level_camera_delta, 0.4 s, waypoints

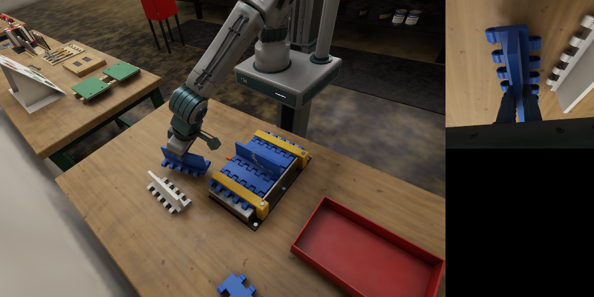R -196 513 460, -34 93 15, -41 0 -91, 9. Base. Camera 591, -10 73 68, 99 14 0

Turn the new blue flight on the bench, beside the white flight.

R494521495500533500491 B500500500
